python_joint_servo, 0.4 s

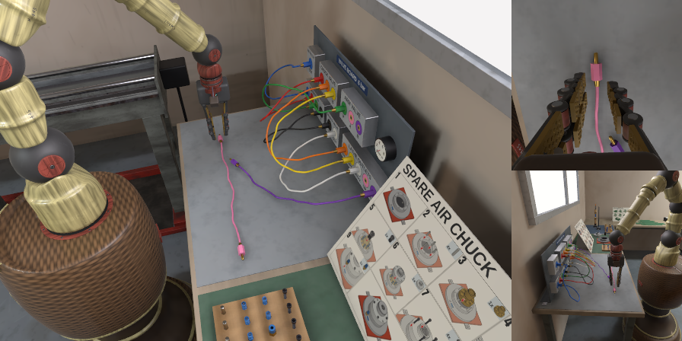R joints -18 1 39 100 7 39 -64, 481 170 817, -1 7 -100, 97 -22 -3, 27. Torso joints 89. Base. Camera 256 -801 1506, 24 71 -66, 91 -40 -9
arm.servo_j([-0.317, 0.016, 0.685, 1.750, 0.119, 0.679, -1.123])
arm.gripper.move(0.027)
torso.move(0.089)
base.move(0.000, 0.000, 0.000)

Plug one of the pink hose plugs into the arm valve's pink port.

arm.servo_j([-0.317, 0.034, 0.709, 1.751, 0.135, 0.627, -1.139])
arm.gripper.move(0.022)
